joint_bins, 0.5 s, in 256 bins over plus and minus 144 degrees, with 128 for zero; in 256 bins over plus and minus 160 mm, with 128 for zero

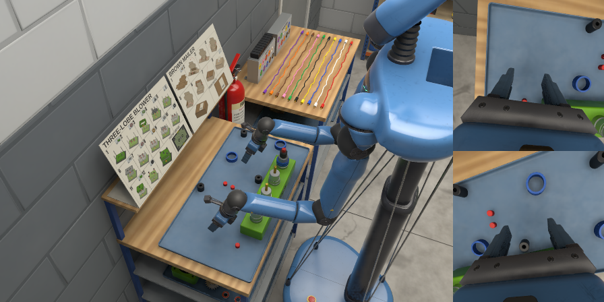R joints -20 8 94 -8 -85 -154, 536 -79 122, 33 -2 -94, -10 -99 -1, 76. L joints 20 1 103 10 -81 156, 512 328 127, 42 -4 -91, -8 -100 0, 58. Torso joints 809. Base. Camera 41 1214 1557, 30 -63 -71, -91 -41 -2

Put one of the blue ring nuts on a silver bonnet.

134 139 105 128 141 125 206 128 128 128 128 128 128 158 128 128 128 128
